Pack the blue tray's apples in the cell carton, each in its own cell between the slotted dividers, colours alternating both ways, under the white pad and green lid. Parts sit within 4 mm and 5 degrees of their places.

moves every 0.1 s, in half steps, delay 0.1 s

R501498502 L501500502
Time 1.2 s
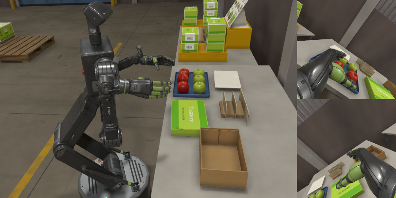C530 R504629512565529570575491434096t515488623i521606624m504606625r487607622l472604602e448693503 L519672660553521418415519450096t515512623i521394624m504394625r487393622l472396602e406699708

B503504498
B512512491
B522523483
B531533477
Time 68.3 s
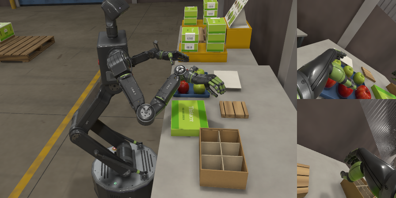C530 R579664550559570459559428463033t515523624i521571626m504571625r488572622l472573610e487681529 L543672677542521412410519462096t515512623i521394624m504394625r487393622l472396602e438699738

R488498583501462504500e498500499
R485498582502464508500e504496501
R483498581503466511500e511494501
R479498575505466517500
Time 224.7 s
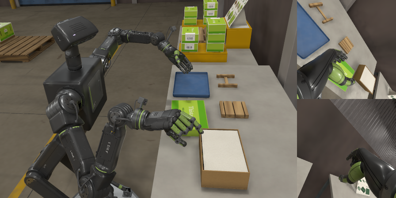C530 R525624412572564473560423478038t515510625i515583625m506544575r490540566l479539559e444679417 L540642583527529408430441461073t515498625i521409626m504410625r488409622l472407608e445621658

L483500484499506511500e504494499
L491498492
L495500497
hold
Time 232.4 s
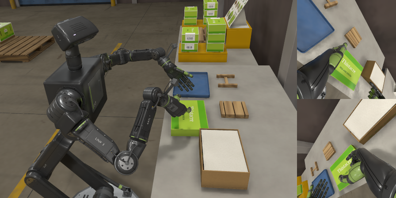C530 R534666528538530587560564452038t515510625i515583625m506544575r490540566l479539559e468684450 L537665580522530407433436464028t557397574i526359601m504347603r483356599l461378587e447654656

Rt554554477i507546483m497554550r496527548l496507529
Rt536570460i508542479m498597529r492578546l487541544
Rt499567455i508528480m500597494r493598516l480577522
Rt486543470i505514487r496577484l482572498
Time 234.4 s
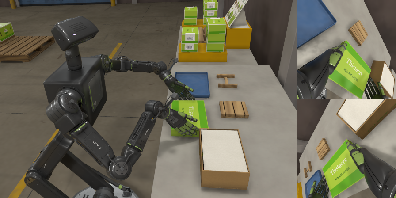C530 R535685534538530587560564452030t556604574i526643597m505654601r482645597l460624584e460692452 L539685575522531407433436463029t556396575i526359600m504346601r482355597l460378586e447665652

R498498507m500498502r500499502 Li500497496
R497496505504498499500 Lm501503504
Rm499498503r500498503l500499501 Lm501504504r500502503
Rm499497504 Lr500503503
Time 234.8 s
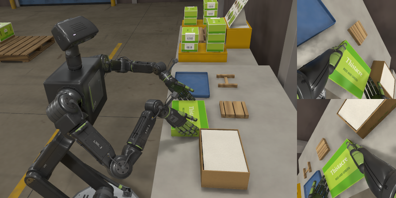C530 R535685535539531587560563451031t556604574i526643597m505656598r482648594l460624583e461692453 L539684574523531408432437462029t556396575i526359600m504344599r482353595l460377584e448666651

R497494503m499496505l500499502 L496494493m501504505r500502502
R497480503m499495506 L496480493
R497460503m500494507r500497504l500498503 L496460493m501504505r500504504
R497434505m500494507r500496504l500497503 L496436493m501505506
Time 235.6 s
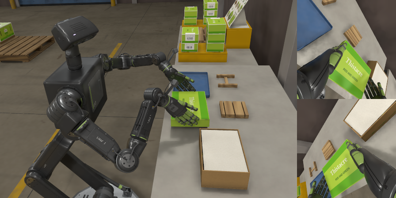C530 R535668534539531587559563450030t556604574i526643597m504654601r482646596l460623585e469684455 L539668574523532408433437461029t556396575i526359600m504345600r482354596l460377585e452661652

R512448450l501499501e514468462 L512450436l500501501
R518472428m500494506l501499501e497476442 L519472411i501497496
R521488416r501495505e482490441 L524488399496504501500i501497495m500505505r500505505
R521494416506498498500r500497504e475498447 L523494397i501497495r500505506
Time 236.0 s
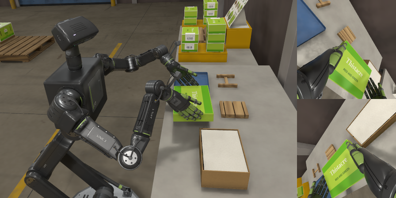C530 R538657523539532586559563450029t556604574i526643597m504653602r482644598l460621587e472677448 L542657564523532408433437461029t556396575i526359600m505346601r483355597l460378586e466664644

R521494418 L521496397494504500500i500496494m500506505r500505506l500500499
R521494418r500497504l500501499 L519496398i500496494m500506506
R521496418506498498500m499495506l500501498 L521496397494504500500i500496494r500505505
R521496416 L521496397i500497494l500500498
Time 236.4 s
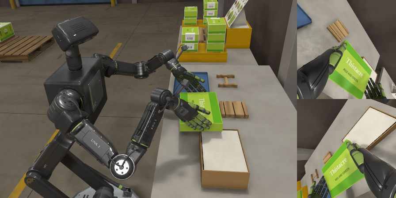C530 R544657503540532586559563449029t556604574i526643597m505653602r482645598l460621587e467676436 L548657544523532408432437461029t556396575i527358599m504347601r482355597l460378586e481668628

R521496416l501500498 L521496397496504499500i499497494l500500498
R521496418506498498500l501501498 L521496397i499497494l499499497
R521496418l500501497 L521496397494504500500i500499498m500507507l499498495
R522496420l500502496 L522496399494506500500i500500499l499497494e532492419
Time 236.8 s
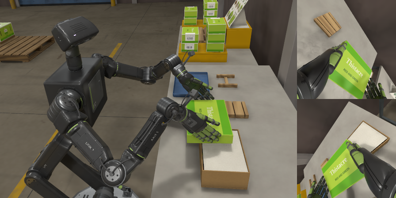C530 R549657483541532586558563449030t556604574i526643597m504654602r482645598l461622587e461674428 L554657524522533408432437462029t556396575i526357597m504347602r482356598l460378587e491669611

R522496420l500502495 L522496399i500502502l499497494e528486420
R522494420506498498500m499495506l500503494 L519496398i500499498m501507508l500497495e524486415
R522496422m500494506r501496504l499503495 L518498401r501504505l500499498e519486417
R519500433l500500501 L516500414
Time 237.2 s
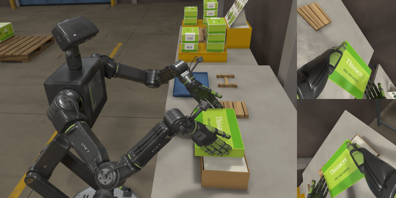C530 R554657463541532585558563449030t556604574i526643597m504655601r482645597l461623584e458671422 L560657503521532408432437463028t556396575i527360601m504347602r482356598l459376584e498665594

R515502452l500498503 L513502431i500497495m501506507r501504505
R506504479504498499500m500493507l500497504 L504506459i500496495l500499499
R501502504 L497504482i500496494r500504504
R498500513 Lr500503503
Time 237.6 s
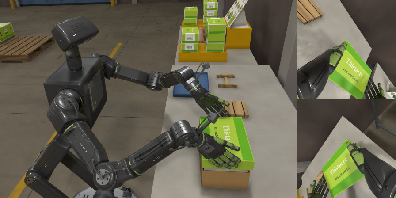C530 R558658449542532585558563448030t556604574i526643597m504654601r482645597l460623584e458668420 L564658490521532408432437463029t556396575i527359600m504346602r483355598l460377586e500663582

Li500497496l500498497
Rr501495505 Lr500504504l500499498
Rm500493508 Lr500504505
Li500498497m500507506
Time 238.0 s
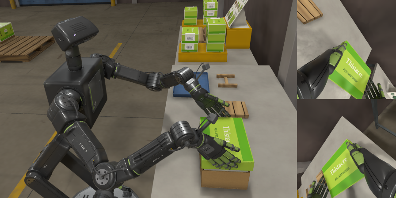C530 R558659450542532585557563448030t556604574i526643597m504654601r482645597l460623585e457669420 L564658490521532408432437463029t556396575i527358599m505346602r482355597l460376585e500663582

R500500513r501495506 L492504494494504502500l500503504
R498506515504494501500 L490510495m500506505r500505505l500500499
R498510515 L492512494494502502500i500498497m500506507l500500499
R498512515504494501500m500492508r501495505 L492514494m500505506l500499498
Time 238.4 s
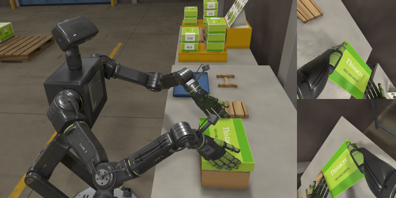C530 R558660449541532585557563448030t556604574i526643597m504654601r482645597l460623585e457669420 L563660490521532408432437463028t556396575i527358600m504347602r482355598l460378587e499664582

R498514513 L493514492494504502500i500498496r500504503l500499498
R496514514 L493512492i500497495l500499497
R498516513 L493516492i500497495r501503503l500499497
R498518515 L494520494i500497495m501506506l500499496
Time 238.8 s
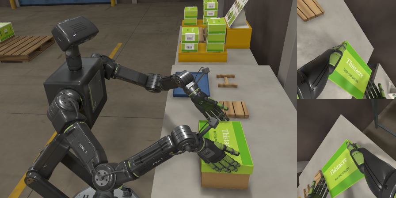C530 R558664449541533585557564448029t556604574i526643597m505653602r483644598l460623585e456670420 L563664490521532408433436462029t556396575i527359600m504347602r482356598l460378587e498666582

R498522515 L494524494i500497494
R498524513 L493524492i500498494l499499496
R498524513r500496504 L493524492i500498494r500505506l499500500
R498520513m499493507 L496522493i500499496r500505506l500500502
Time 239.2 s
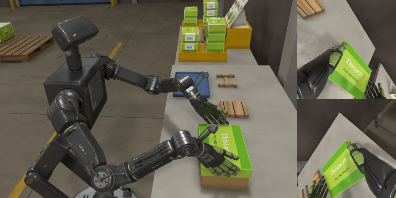C530 R558669450540533585557564448029t556604574i526643597m505653602r483644598l460623585e455673420 L563669490521532408433436462030t556396575i527356597m505346601r483355597l460377583e497670583

R498514513 L496514493i500500501l501502504
R500506513r500496505 L493506492i500498500l501501502
Rm500494507 Li500500502
Rr500497504 Li500501502m499507507
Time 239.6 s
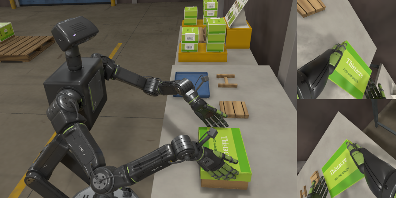C530 R558673449540533585557564448029t556604574i526643597m504653602r482644598l460623585e454675421 L563673490521532408433437462030t556396575i527355594m505347601r483355597l460377585e496671583

Li500502503
Rr500497503 Lm499507508
Rm499494506 Lr499504504
R499500511r500498502 L494498495
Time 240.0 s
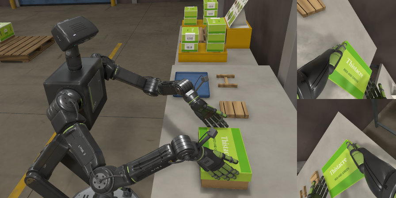C530 R558673449541533585557563448030t556604574i526643597m505653602r483644598l460623585e454675421 L563673490521533408432437462030t556396575i527356597m505347602r483355598l461378585e496671583

R498498499r500497503 L495500506
R494498487e495494491 L498498520m498506506r498503504e499502523
R491490476r500499502 L497490530m498505505
R487476471m499498502r500502498 L494478535m498504504r499499499
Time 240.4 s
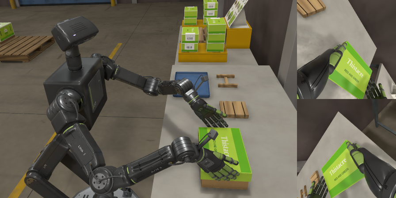C530 R558673448540532586558564450028t556604574i526643597m505650605r483642600l460623585e453674420 L563673492520532407432436463028t556396575i527356597m505350606r482358601l461378585e496672586

R476452476m500503496r500502497 L485454532m500496496r501497497
R468430483m500505495r500500499 L473432527m501494494r501497496
R464416484m500505495r500499500 L469418528m501494494
R461412483r499503496 L467414529m501497497r500498497e514464519
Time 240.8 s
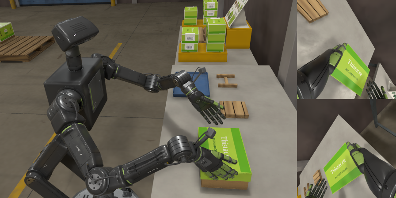C530 R553664442539531587558565451028t556604574i526643597m504651604r483642602l460623585e451670416 L560664498520530407432435465028t556396575i527356597m504349605r482355598l461378585e496669591

R459410483 L466410531r500497497e516458518
R460414485 L467416529m500499499r500497497e514460512
R474446491r500504495 L479446519m500500499
R491480498 Lr500498498
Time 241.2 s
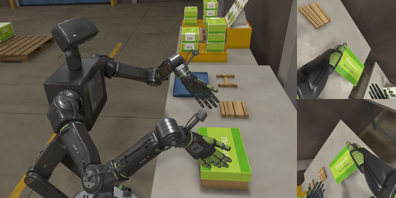C530 R545645438540531587558565450030t556604574i526643597m504653602r482641602l460623585e451662411 L553645505520530407432435465030t556396575i527356597m505346602r482355598l461378585e499661595

hold
hold
hold
Lr500501501
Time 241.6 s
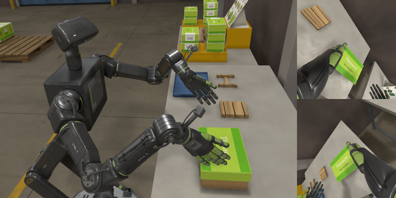C530 R544643437539531587558565451030t556604574i526643597m504653602r483642602l460623585e451661411 L552643505520530407432435465030t556396575i527356597m504347601r482353596l461378585e500660595

R497498505 L495496504m500500501
R498498507 L495496506r500501501
R498498507
Lm500501500
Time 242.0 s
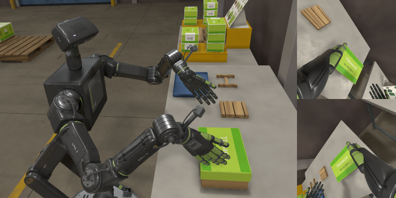C530 R544643438539531587558565451030t556604574i526643597m504653602r483642602l460623585e451661411 L552643505519530407432435465030t556396575i527356597m504346602r482355597l461378585e500660595

Lm500499498
Lm500500499
hold
hold
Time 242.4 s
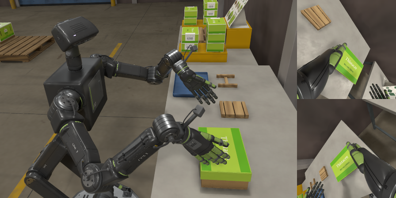C530 R544643438539531587558565451030t556604574i526643597m504653602r483642602l460623585e451662411 L552643506519530407432435465030t556396575i527356597m505346601r482355597l461378585e500660595

hold
hold
hold
hold
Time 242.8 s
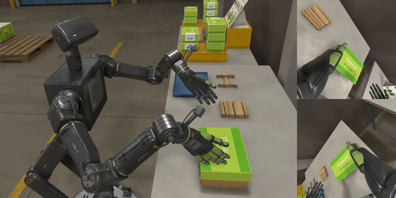C530 R544643438539531587558565451030t556604574i526643597m504653602r483642602l460623585e451662411 L552643506519530407432435465030t556396575i527356597m505347602r482355597l461378585e500660595

hold
hold
hold
hold
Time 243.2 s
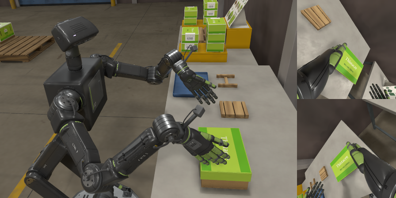C530 R544643438539531587558565451030t556604574i526643597m504653602r483642602l460623585e451662411 L552643506519530407432435465030t556396575i527356597m505347602r482355597l461378585e500660595

done
